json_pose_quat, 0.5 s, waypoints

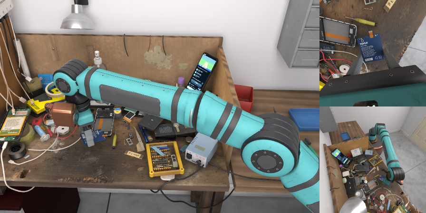R 434 937 66, -1 -5 -100, -88 -47 3, 60. Camera -267 688 745, 79 2 -62, 3 -100 1
{"arm": {"position": [0.434, 0.937, 0.066], "rotation": [0.023, 0.858, -0.514, 0.007], "gripper": 0.060}}

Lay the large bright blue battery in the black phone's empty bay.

{"arm": {"position": [0.479, 0.922, 0.079], "rotation": [0.010, 0.979, -0.203, 0.009], "gripper": 0.051}}
